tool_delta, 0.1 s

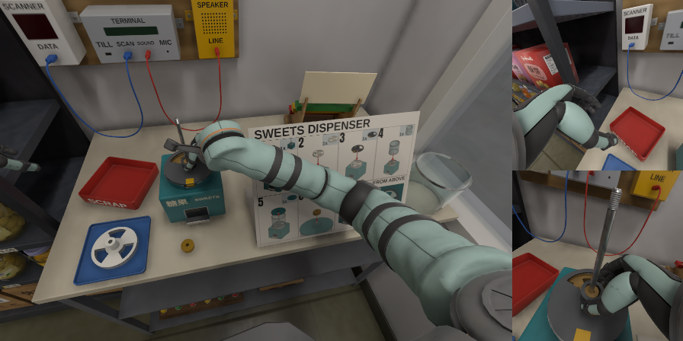R -146 412 388, -54 84 1, 2 1 100, 29, tips 13 16 105, 18 58 105, 3 58 105. L -370 281 255, 25 82 51, 90 0 -44, 46, tips 13 -10 105, 18 -68 105, 3 -69 105. Base. Head -19 42. Camera 567, 3 75 66, 100 -4 0

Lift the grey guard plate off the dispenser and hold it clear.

R510501485500500500485t501515497i499491498m501495499 L500500500500500500500t500499499i500499500m500500500 B500500500 E501500
